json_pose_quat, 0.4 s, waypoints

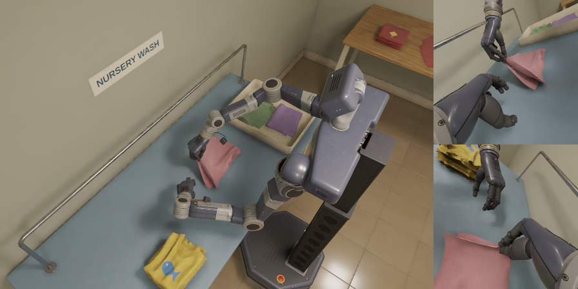R 555 134 934, 0 -1 -100, 35 94 -1, 0, tips 14 38 126, 23 48 125, 6 52 126, -10 43 56, -22 42 51. L 476 287 893, 3 -31 -95, -64 73 -25, 62, tips 15 -8 124, 24 -85 126, 6 -85 125, -10 -40 66, -21 -39 59. Base. Camera -5 851 2218, 33 -52 -79, -83 -56 3
{"right": {"position": [0.555, 0.134, 0.934], "rotation": [0.003, 0.176, 0.984, -0.005], "gripper": 0.000, "thumb": [0.014, 0.038, 0.126], "index": [0.023, 0.048, 0.125], "middle": [0.006, 0.052, 0.126], "ring": [-0.010, 0.043, 0.056], "little": [-0.022, 0.042, 0.051]}, "left": {"position": [0.476, 0.287, 0.893], "rotation": [0.038, 0.337, -0.929, 0.151], "gripper": 0.062, "thumb": [0.015, -0.008, 0.124], "index": [0.024, -0.085, 0.126], "middle": [0.006, -0.085, 0.125], "ring": [-0.010, -0.040, 0.066], "little": [-0.021, -0.039, 0.059]}, "base": [0.000, 0.000, 0.000]}

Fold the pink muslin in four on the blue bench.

{"right": {"position": [0.550, 0.132, 0.956], "rotation": [0.010, 0.251, 0.968, 0.024], "thumb": [0.017, 0.059, 0.118], "index": [0.021, 0.041, 0.122], "middle": [0.005, 0.044, 0.122], "ring": [-0.010, 0.044, 0.055]}, "left": {"little": [-0.022, -0.039, 0.059]}}
